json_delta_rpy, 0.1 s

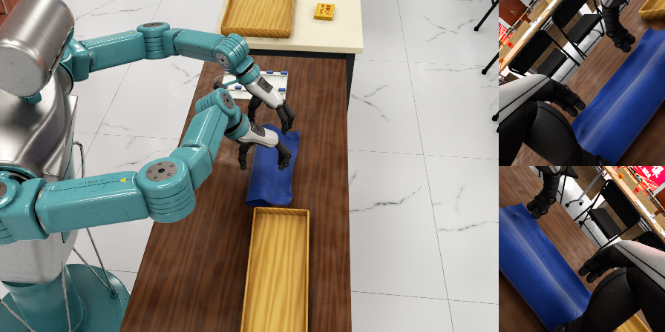R 631 33 63, 0 0 -100, 100 2 0, 76, tips 15 1 124, 21 92 125, 4 92 125. L 661 181 63, 0 0 -100, -91 42 0, 76, tips 15 -1 125, 21 -92 125, 4 -92 126. Base. Camera 536 -952 991, 5 73 -69, 100 -8 -2

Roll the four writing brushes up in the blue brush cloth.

{"right": {"position": {"x": 0.1, "y": -0.1, "z": -3.1}, "rotation": {"roll": 0.0, "pitch": -0.1, "yaw": 0.5}}, "left": {"position": {"x": -0.2, "y": 0.3, "z": -3.2}}}
